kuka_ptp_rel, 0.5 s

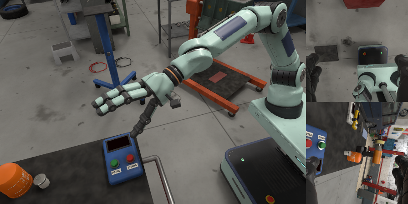R joints -25 39 -7 66 -37 17 14, 896 -12 195, 88 28 -38, 36 13 93, 152, tips 0 -92 177, 15 90 178, -15 90 178. L joints -60 22 -63 53 -68 156 21, 476 239 300, 0 0 -100, 0 -100 0, 152, tips 0 92 177, 15 -91 178, -15 -91 178. Torso joints 300. Camera 878 340 595, -15 -70 -70, -96 27 -6

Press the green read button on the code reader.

R: PTP_REL {A1 -1.89, A2 1.13, A3 -3.42, A4 0.04, A5 0.02, A6 -2.82, A7 4.36}
